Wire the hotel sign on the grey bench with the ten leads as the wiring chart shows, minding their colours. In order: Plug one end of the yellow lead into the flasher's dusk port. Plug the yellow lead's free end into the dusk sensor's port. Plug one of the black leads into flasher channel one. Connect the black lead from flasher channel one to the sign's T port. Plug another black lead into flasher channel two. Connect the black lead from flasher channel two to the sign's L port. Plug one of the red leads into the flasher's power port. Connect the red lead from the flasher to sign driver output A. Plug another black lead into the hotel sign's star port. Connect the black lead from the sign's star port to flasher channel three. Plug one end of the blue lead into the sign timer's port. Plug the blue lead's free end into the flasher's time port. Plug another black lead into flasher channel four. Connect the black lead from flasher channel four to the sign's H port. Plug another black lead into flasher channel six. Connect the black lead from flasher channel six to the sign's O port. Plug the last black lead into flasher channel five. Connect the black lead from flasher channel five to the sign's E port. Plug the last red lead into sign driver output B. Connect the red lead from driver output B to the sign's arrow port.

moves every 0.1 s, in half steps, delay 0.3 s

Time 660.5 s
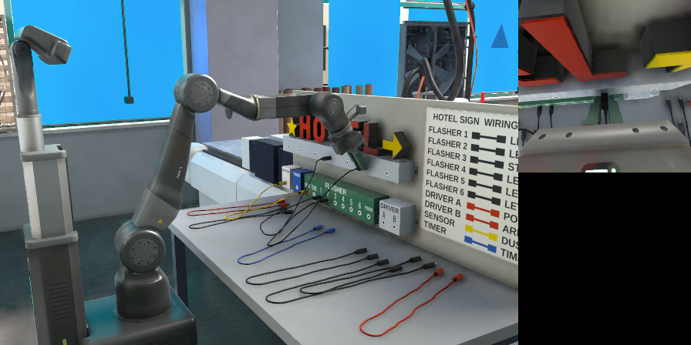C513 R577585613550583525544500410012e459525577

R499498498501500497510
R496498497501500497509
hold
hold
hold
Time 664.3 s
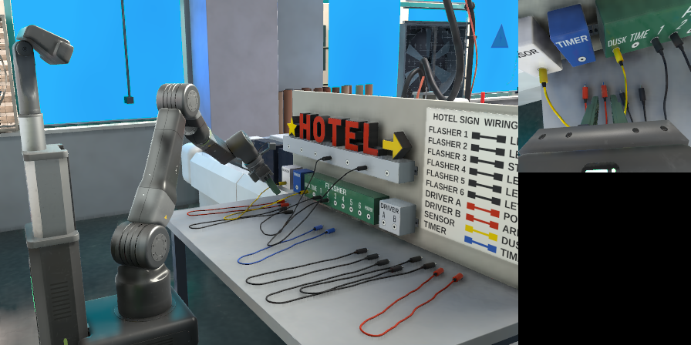C513 R515625690555582515526500403021e441532614

R501500497
hold
hold
hold
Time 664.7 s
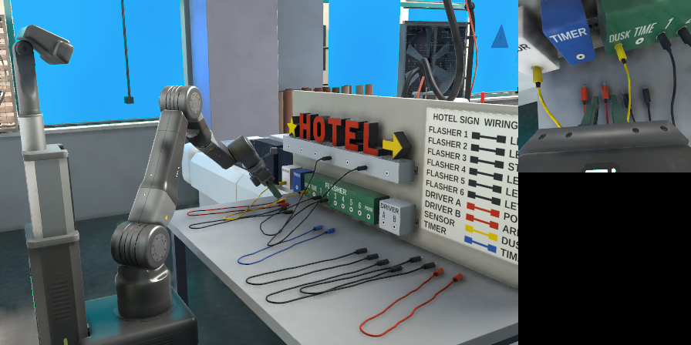C513 R516628691555582515526500403021e442534615

hold
hold
R500496496
hold
R500498496
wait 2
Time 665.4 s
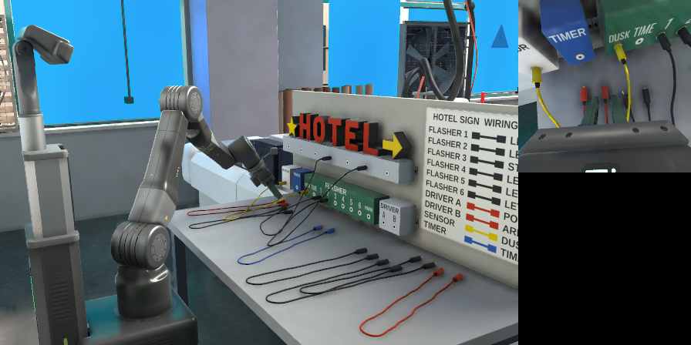C513 R516628691555582515526500403021e442534615

R506508499
R512520501
R520528504500498500500
R521530506
R517524503
R511514499
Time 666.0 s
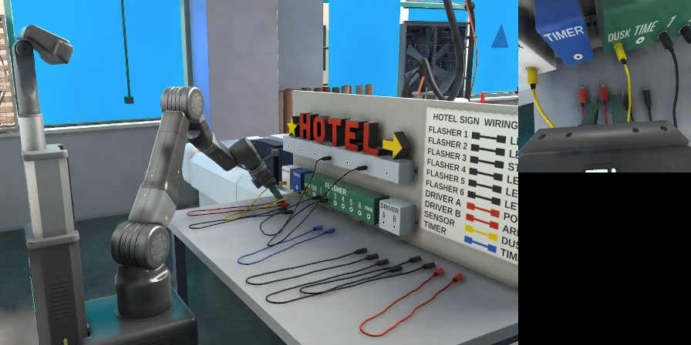C513 R518630691555582515526500403021e443535616

R504506498
hold
hold
R498498496502500499479
